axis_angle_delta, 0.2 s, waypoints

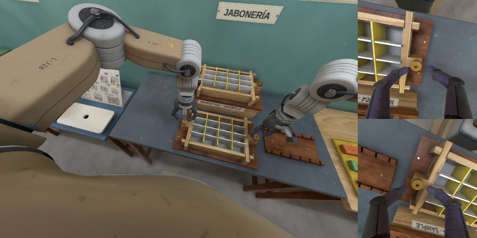R 401 -274 113, 0 1 -100, -32 95 1, 40, tips 0 -29 146, 0 28 146. L 398 72 114, 0 0 -100, -20 98 0, 40, tips 0 29 146, 0 -28 147. Base. Head 15 57. Camera 86 15 602, 52 14 -84, 26 -97 0

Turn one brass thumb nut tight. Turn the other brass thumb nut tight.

right position: 0.0 -0.1 -0.1; rotation: -0.77 0.54 0.34 0.5; thumb: 0.0 0.0 0.0; index: 0.0 0.0 0.0
left position: 0.1 -0.2 -0.1; rotation: -0.66 -0.11 0.75 0.7; gripper: 4.0; thumb: 0.0 0.0 0.0; index: 0.0 0.0 0.0
base: 0.0 0.0 0.0
